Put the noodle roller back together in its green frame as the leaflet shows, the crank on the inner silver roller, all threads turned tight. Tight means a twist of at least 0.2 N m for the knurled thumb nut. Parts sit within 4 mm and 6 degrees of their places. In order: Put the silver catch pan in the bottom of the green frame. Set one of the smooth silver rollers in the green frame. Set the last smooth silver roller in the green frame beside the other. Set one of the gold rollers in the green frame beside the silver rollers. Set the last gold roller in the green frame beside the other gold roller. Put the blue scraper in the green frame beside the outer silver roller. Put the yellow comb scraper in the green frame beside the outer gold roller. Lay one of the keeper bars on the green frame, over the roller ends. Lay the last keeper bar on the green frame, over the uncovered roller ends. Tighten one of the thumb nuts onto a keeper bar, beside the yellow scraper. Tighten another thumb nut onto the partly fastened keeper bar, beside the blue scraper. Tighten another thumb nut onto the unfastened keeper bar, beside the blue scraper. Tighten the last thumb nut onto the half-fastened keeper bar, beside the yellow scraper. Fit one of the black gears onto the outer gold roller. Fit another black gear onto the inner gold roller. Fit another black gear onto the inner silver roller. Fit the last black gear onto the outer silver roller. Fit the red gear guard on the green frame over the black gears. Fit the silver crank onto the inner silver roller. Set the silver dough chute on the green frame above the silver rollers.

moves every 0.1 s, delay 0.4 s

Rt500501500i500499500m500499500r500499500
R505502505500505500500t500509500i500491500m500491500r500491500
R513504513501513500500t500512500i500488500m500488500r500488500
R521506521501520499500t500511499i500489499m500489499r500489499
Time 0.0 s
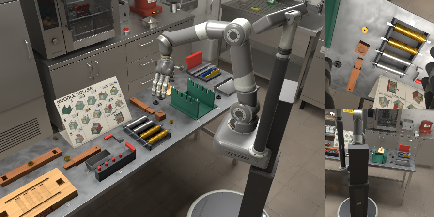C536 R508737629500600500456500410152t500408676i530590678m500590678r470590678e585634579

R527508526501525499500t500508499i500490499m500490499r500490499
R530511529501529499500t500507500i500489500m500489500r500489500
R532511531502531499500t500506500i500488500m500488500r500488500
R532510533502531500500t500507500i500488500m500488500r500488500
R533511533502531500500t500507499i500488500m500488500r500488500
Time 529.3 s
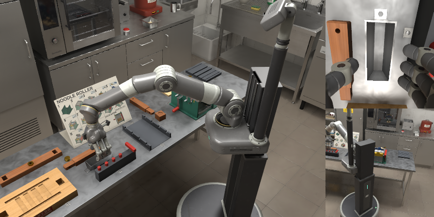C536 R416792554501600499571498429069t500452676i530545678m500545678r470545678e505682557

R500515500
R500508499499500500500
R500503500
hold
hold
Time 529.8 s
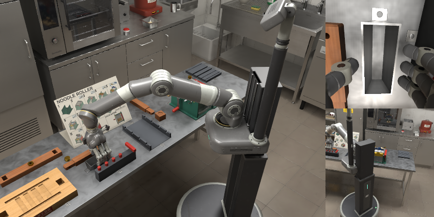C536 R416802554506600495570492429069t500452676i530545678m500545678r470545678e501689559

Rt500508500i500492500m500491500r500492500
Rt500512500i500488500m500488500r500488500
Rt500512500i500488500m500488500r500488500
Rt500512500i500488500m500489500r500489500
Rt500504499i500498499m500498499r500498499
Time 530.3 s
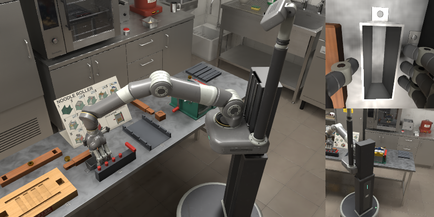C536 R416805554506600494570492429069t500453676i530545678m500545678r470545678e500691560

R500500500t500513496i500495498m500494498r500495498
Rt500522493i500491497m500490497r500491497
Rt500523492i500490497m500488497r500489497
R500496500t500524492i500487497m500486496r500486497
R500492500t500523493
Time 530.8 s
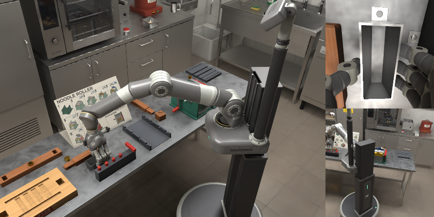C536 R416805554506600494570492429048t500462676i530534678m500534678r470534678e500691560

R500488500
R500487500i500487497m500486497e503494496
R500487500
R500488500
R501491501
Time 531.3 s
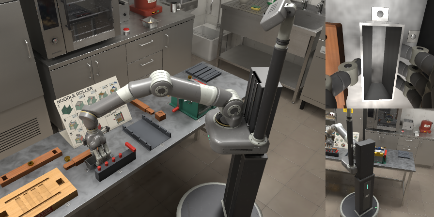C536 R416803554506600494570492429046t500464675i530534678m500534678r470534678e500690560

R501495501
R500498500
hold
hold
R501490510500504500500
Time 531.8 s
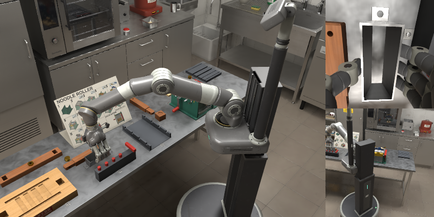C536 R416797554505600494570492429046t500464675i530534678m500534678r470534678e502687559

R502480521500508500500
R503472532499512499500
R504469537499514499500
R504467542499516499500
R506467543499517499500
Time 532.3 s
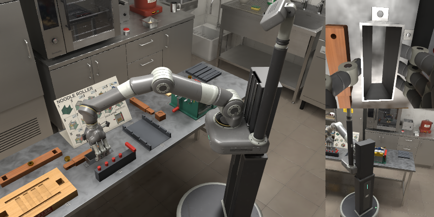C536 R416794557505600494567492426046t500464675i530534678m500534678r470534678e502686559

R508470546500518499500
R510472548500519498500e509487515
R512474547499520498500e508489515
R513475547499520499500e509488516
R515476548499520499500e510488517
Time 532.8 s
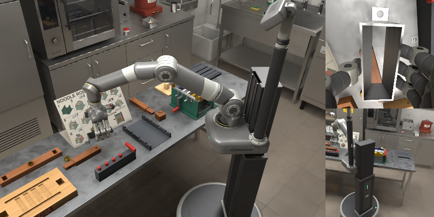C536 R419778578504599491543490410046t500464675i530534678m500534678r470534678e507676569

R517476548499520499500e510488516
R519478547499520499500
R521479546500520498500
R522479546500521498500
R524480546499521499500
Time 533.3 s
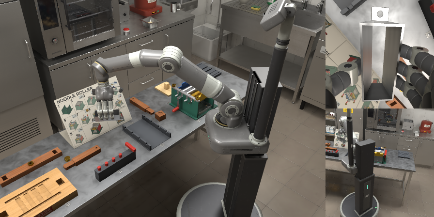C536 R426764604502599488506488401046t500464675i530534678m500534678r470534678e512668578

R526481545499521499500
R529482544500521499500
R530483542500522499500e512490508
R532483542500522499500e511492508
R534484541500522499500
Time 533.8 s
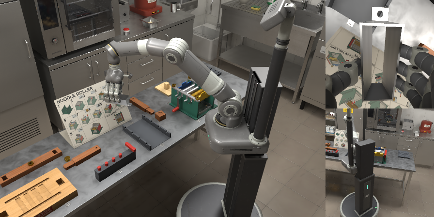C536 R437753630498599486467486407046t500464675i530534678m500534678r470534678e518662586

R536486540500522499500
R538487538500522499500
R539489536500523498500
R541490534500523498500
R543491533500523499500e511493505
